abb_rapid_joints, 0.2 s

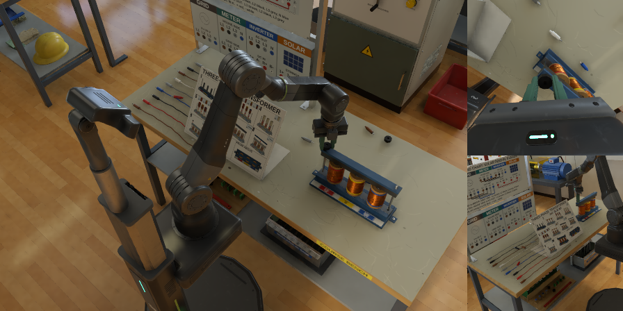R joints 17 37 80 0 63 117, 538 -212 189, 0 0 -100, 72 -69 0, 28. Torso joints 528. Base. Camera -432 -712 1437, 45 45 -77, 66 -75 -5
MoveAbsJ [16.7,37.0,80.1,-0.2,62.8,117.1], vmax, fine, tool0;
g_MoveTo 27.7;
Set_torso [528.0];
Set_base [0.0,0.0,0.0];

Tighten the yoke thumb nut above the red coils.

MoveAbsJ [16.6,37.0,80.1,-0.2,62.9,136.3], vmax, fine, tool0;
g_MoveTo 0.0;
Set_base [0.1,-0.1,0.0];
